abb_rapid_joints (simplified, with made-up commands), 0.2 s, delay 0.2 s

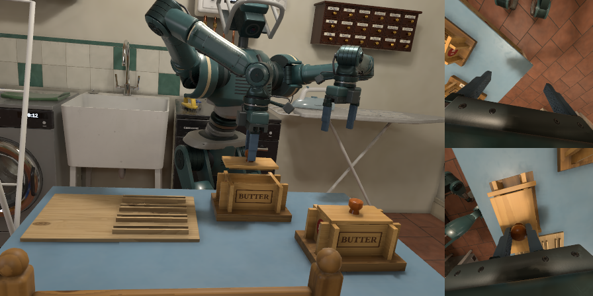R joints -45 138 34 103 -61 65 -25, 457 -277 165, -1 -1 -100, 89 -46 -1, 29. L joints 102 19 -89 85 -79 96 -113, 478 46 229, 0 0 -100, 0 100 0, 110. Torso joints 346. Base. Camera 1151 -880 424, -78 57 -26, 57 82 8
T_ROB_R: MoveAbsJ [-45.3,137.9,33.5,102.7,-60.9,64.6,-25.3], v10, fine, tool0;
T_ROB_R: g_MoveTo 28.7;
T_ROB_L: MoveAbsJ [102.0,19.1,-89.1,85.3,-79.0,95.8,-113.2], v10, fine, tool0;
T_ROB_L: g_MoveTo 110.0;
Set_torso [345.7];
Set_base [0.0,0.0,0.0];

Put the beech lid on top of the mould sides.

T_ROB_R: MoveAbsJ [-49.3,139.5,34.8,102.5,-62.7,61.7,-22.8], v80, fine, tool0;
T_ROB_R: g_MoveTo 1.3;
T_ROB_L: MoveAbsJ [102.0,19.2,-89.1,85.4,-79.1,95.7,-113.2], v10, fine, tool0;
Set_torso [346.6];
Set_base [0.0,0.1,0.0];
